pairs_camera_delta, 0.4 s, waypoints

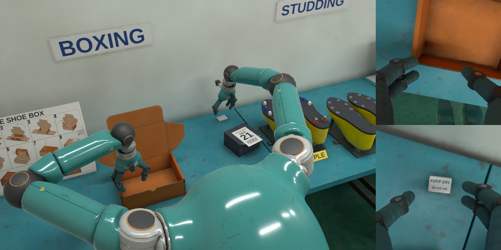R 169 -79 1567, -8 60 79, 80 -43 42, 67, tips 0 -43 145, 12 41 147, -12 41 147. L -194 199 1125, 0 74 68, 88 -32 35, 61, tips 0 42 146, 12 -37 147, -12 -36 147. Base. Camera 949, -6 -80 -59

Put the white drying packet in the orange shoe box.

R: position x=-1 y=+5 z=+6 grip=+1 thumb thumb_x=+0 thumb_y=+0 thumb_z=-1 index index_x=+0 index_y=+1 index_z=+0 middle middle_x=+0 middle_y=+0 middle_z=+0 | L: position x=+0 y=+0 z=+0 grip=-16 thumb thumb_x=+0 thumb_y=-8 thumb_z=-1 index index_x=+0 index_y=+5 index_z=-1 middle middle_x=+0 middle_y=+5 middle_z=-1 | base forward=+0 left=+0 turn_left=+0.0
